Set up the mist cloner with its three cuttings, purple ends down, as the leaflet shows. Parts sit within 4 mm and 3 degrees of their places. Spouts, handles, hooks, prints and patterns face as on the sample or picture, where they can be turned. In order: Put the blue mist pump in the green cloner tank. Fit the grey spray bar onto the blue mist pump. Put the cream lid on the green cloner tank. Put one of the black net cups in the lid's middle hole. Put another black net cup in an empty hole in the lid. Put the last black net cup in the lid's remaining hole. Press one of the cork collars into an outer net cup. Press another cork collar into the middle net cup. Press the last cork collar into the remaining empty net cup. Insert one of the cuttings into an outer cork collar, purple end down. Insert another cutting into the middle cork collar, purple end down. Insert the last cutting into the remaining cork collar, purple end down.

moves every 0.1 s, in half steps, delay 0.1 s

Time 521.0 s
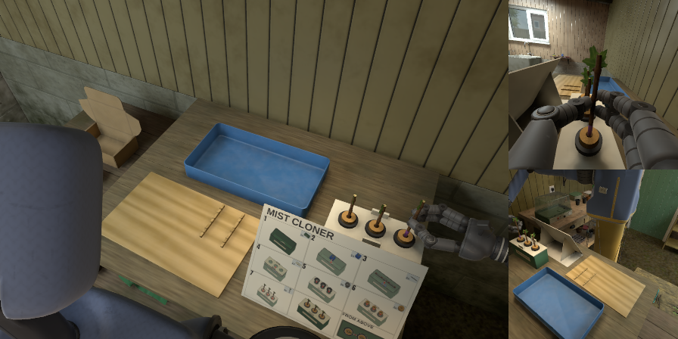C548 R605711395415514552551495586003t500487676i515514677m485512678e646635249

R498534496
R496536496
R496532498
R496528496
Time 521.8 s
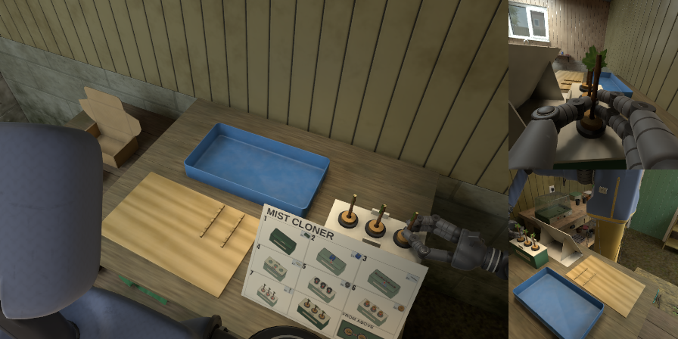C548 R605722395416514552551495586003t500487676i515514677m485512679e646637254

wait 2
Rt500506498i500496499m500494498
Rt500501500i500499500m500499500
Rt500498500i500501500m500502500
Rt500497500i500503500m500503500
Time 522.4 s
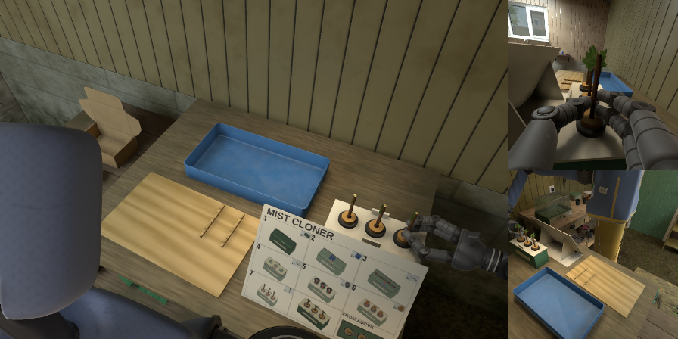C548 R605722395416514552551495586005t500486677i515515678m485513679e646637254

Rt500496499i500504499m500504499
Rt500494500i500506500m500507500
Ri500504501m500505500
Rt500497500i500501501m500503500
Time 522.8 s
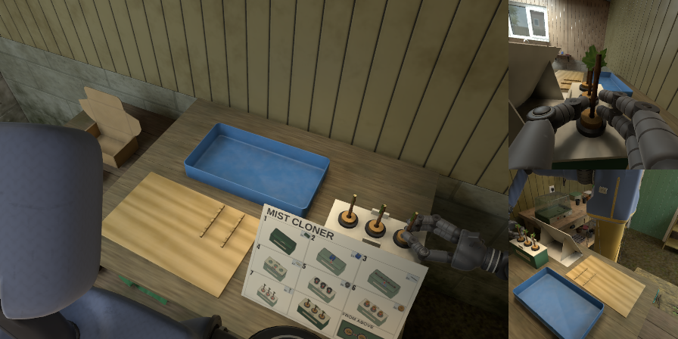C548 R605722395416514552552495586015t500481677i515519677m485518679e646637254

hold
hold
R498486498
R498470498
R496460498
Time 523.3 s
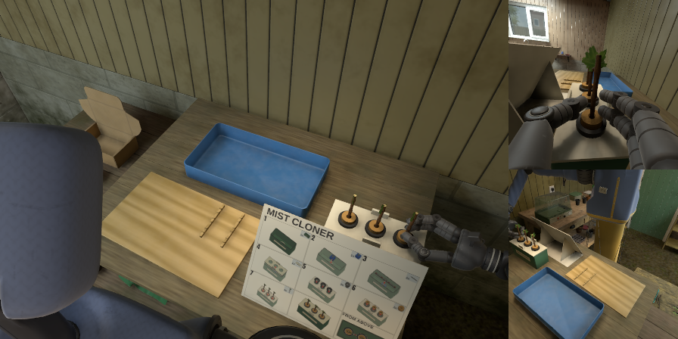C548 R605721395416514552552495586018t500479677i515519678m485519678e646637254

R496458498
R498468498
R498482500
hold
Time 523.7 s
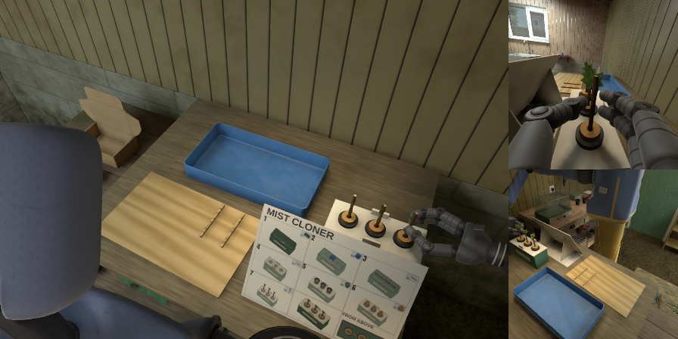C548 R605714395416514552552495586018t500479677i515519678m485519678e646635250

hold
hold
hold
hold
Rt500504500i500496500m500495500
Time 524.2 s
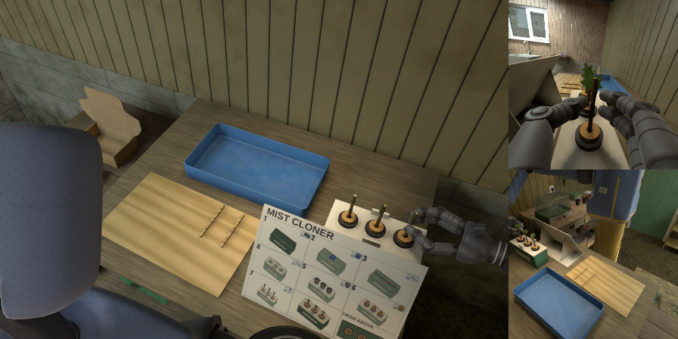C548 R605713395416514552552495586018t500479677i515519678m485519678e646635250

Rt500505500i500495500m500494500
Rt500505500i500495500m500494500
Rt500505500i500495500m500494500
Rt500505500i500495500m500494500
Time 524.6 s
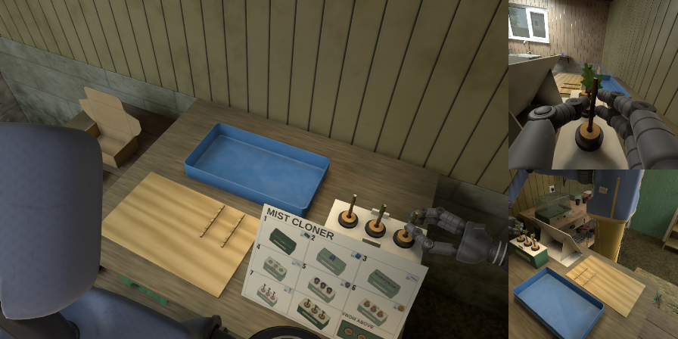C548 R605713395416514552552495586008t500484677i515515678m485514679e646635250

Rt500499500i500499500m500497500
Rt500504498i500496498m500496498
Rt500509495i500493496m500493496
Rt500513494i500491496m500491495
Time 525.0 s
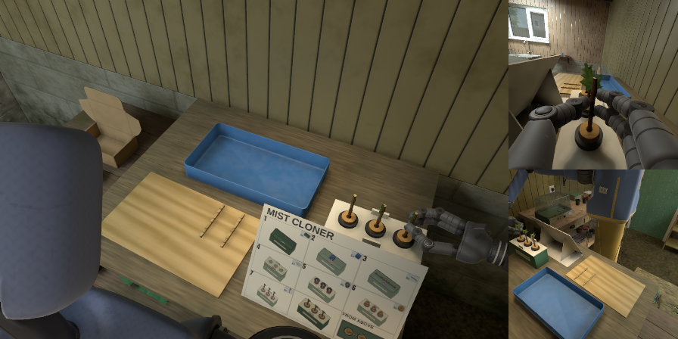C548 R605713395416514552552495586005t500484677i515513678m485511678e646635250

R496502498m500492496
R498510498500500502500
R498514498t500511496
R498516498
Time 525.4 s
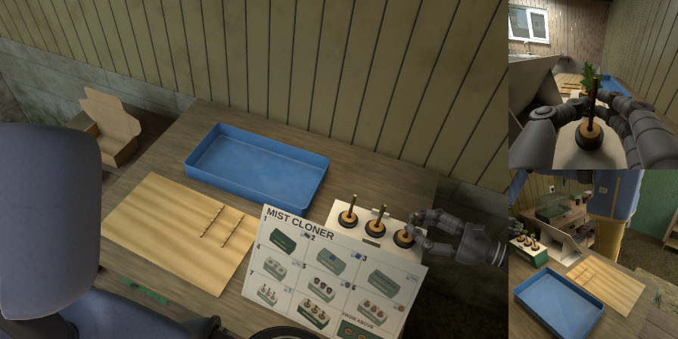C548 R605715395415514552552495586004t500485676i515513678m485512678e646636250

R498510498
R498504498
R498498496
R496496498
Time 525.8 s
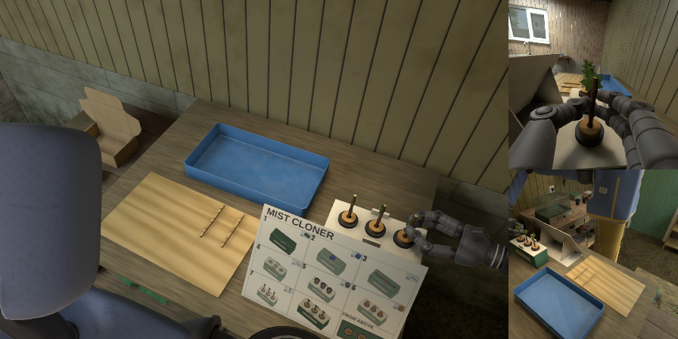C548 R605717395415513552552496586004t500485676i515513678m485512678e646636252

R496496498
hold
hold
Rt500506498i500496499m500495499
Rt500499500i500499500m500499500
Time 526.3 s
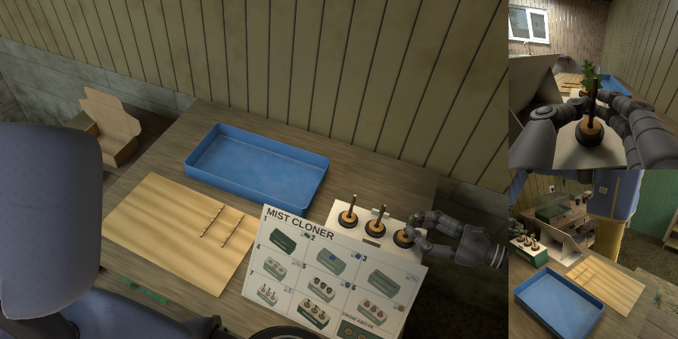C548 R605716395415513552552496586004t500485676i515513678m485512678e646636251

Rt500498500i500501500m500501500
Rt500497500i500503500m500503500
Rt500497499i500504499m500504499
Rt500493500i500507500m500509500
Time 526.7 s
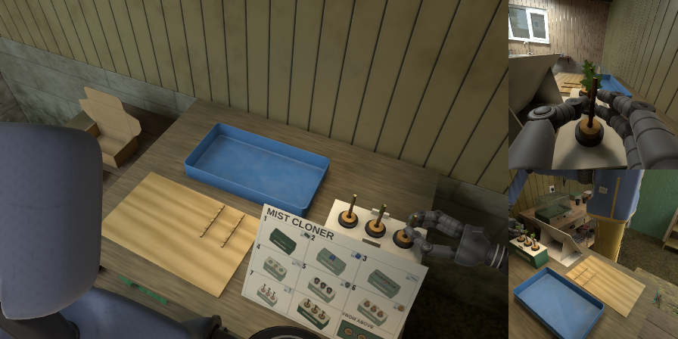C548 R605716395415513552552496586009t500483676i515515678m485514678e646636251

Rt500495500i500506500
hold
Rt500499500
hold
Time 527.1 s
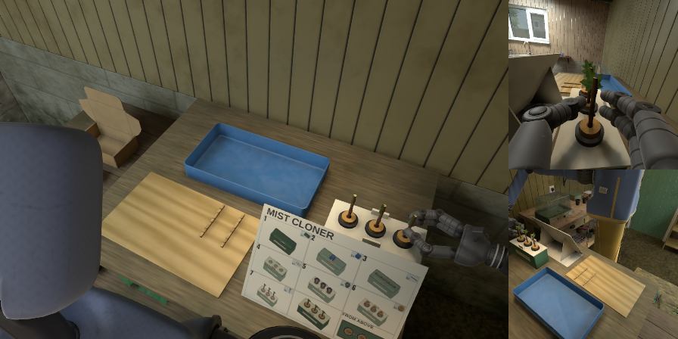C548 R605716395415513552552496586022t500477676i515521678m485522678e646636251

R506496494
R517494487
R529490478
R539488472e495504480
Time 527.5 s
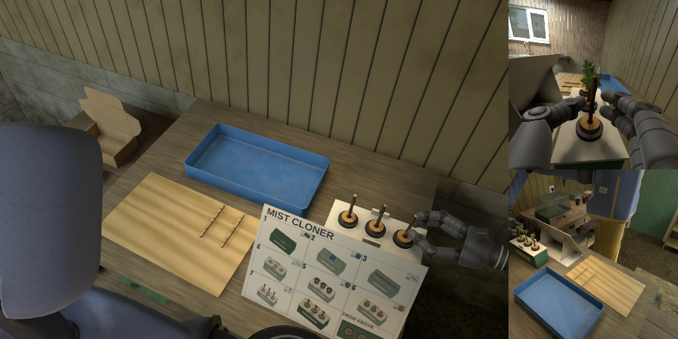C548 R608716393415513552552496586022t500477676i515522678m485522678e646636251

R543476472498500496500
R541452474493500488500
R535436476489500483500
R533426476487500481500
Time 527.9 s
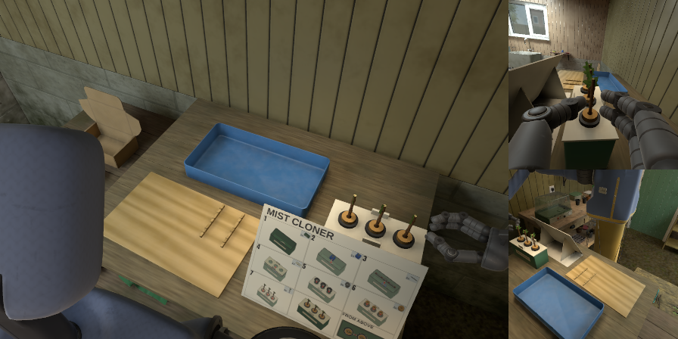C548 R617710387417520552552496585022t500477676i515522678m485522678e644634243

R533424478487500479500
R529426480487498479500
R525436483489498483500e498486498
R517454487493498486500e500496504
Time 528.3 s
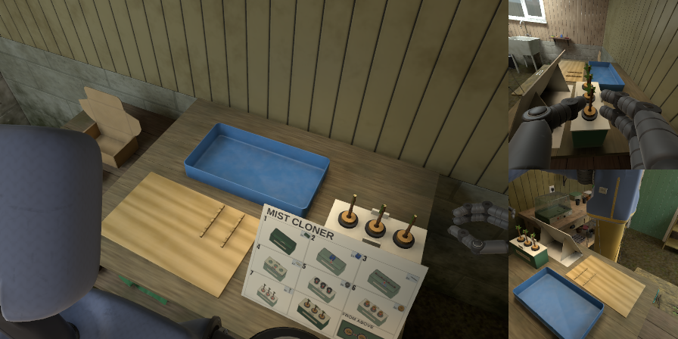C548 R625695383421536549552496586023t500477676i515522678m485522678e642628235

R510470492496498492500
R502486496496498496500
hold
hold
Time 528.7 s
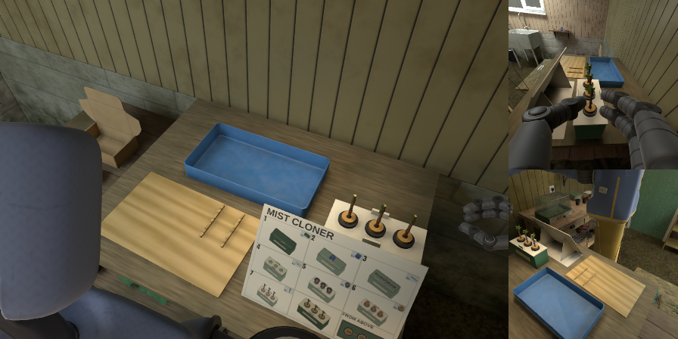C548 R627690381423542547551497586023t500477676i515522678m485522678e642627235

hold
hold
R496496498
hold
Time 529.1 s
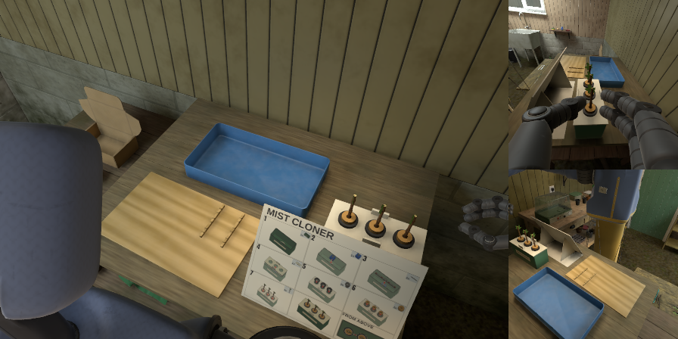C548 R627690381423542547551497586023t500477676i515522678m485522678e642627235

hold
hold
hold
hold
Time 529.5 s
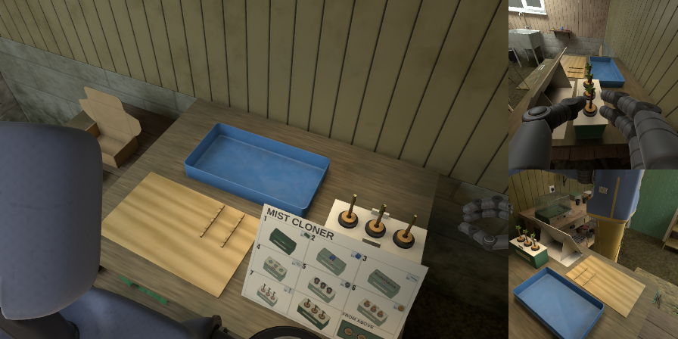C548 R627690381423542547551497586023t500477676i515522678m485522678e642627235

done
